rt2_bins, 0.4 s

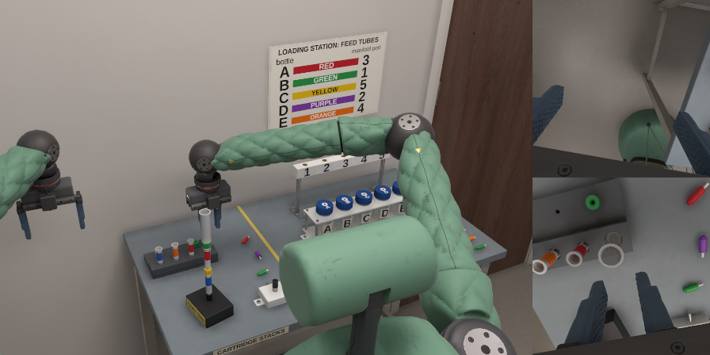R 778 39 135, -1 -1 -100, 7 -100 0, 30. L 751 423 236, 0 0 -100, 0 -100 0, 110. Camera -425 349 1008, 80 -31 -50, -36 -93 1

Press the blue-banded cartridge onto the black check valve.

0 143 192 117 128 128 128 186 128 128 128 128 128 128 0
